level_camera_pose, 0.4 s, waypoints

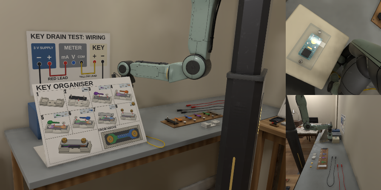R -113 429 1242, -52 80 -30, 70 60 38, 0, tips 20 44 128, 24 67 132, 8 54 76, -13 52 67. Base. Camera 1265, 1 23 97, 100 -3 0
R472607560448580470570560538000t500500500i500500500m500500500r500500500 B500500500

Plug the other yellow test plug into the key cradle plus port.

R470607562448580469570561538000t505522487i505479484
